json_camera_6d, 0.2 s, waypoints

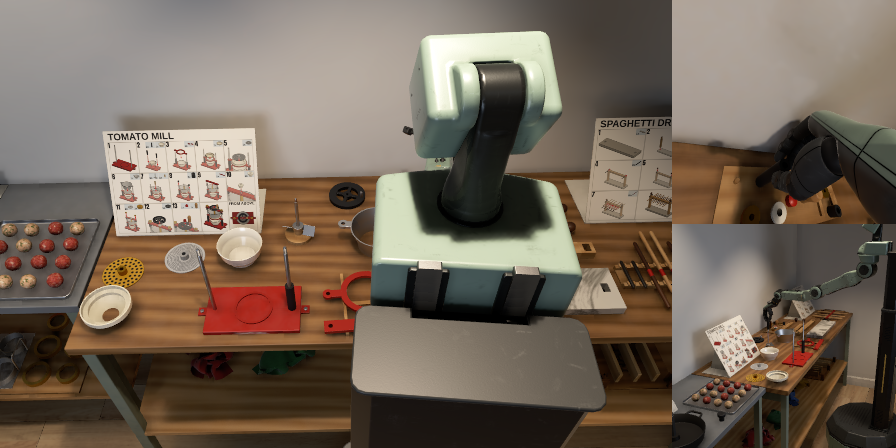R 319 -177 1639, 2 70 71, 48 -63 61, 13, tips 20 41 148, 31 74 150, 8 72 149, -14 49 79. Base. Camera 1948, -2 -70 -72
{"arm": {"position": [0.319, -0.177, 1.639], "rotation": [-0.876, -0.333, 0.348, 0.481, -0.632, 0.608], "gripper": 0.013, "thumb": [0.020, 0.041, 0.148], "index": [0.031, 0.074, 0.150], "middle": [0.008, 0.072, 0.149], "ring": [-0.014, 0.049, 0.079]}, "base": [0.000, 0.000, 0.000]}

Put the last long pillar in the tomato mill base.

{"arm": {"position": [0.319, -0.177, 1.639], "rotation": [-0.876, -0.333, 0.348, 0.481, -0.632, 0.608], "gripper": 0.000, "thumb": [0.020, 0.049, 0.146], "index": [0.030, 0.069, 0.149], "middle": [0.008, 0.070, 0.148], "ring": [-0.014, 0.049, 0.075]}, "base": [0.000, 0.000, 0.000]}
